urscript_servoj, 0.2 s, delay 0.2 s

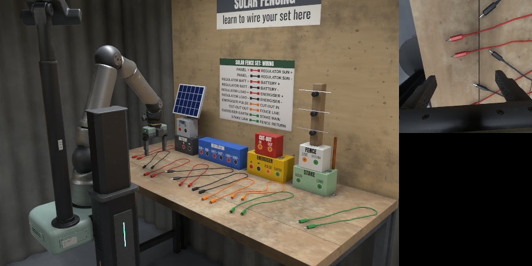R joints 78 15 6 118 -1 47 -73, 175 -404 133, 2 0 -100, 4 -100 0, 96. Torso joints 485. Base. Camera -1193 587 630, 71 -66 -24, -68 -73 -1
servoj([1.3560, 0.2644, 0.1111, 2.0535, -0.0170, 0.8214, -1.2812])
rq_move(33)
set_torso([0.485])
set_base([0.000, 0.000, 0.0000])

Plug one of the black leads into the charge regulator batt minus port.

servoj([1.6723, 0.4063, 0.2137, 1.9678, 0.1830, 0.8983, -2.1214])
rq_move(197)
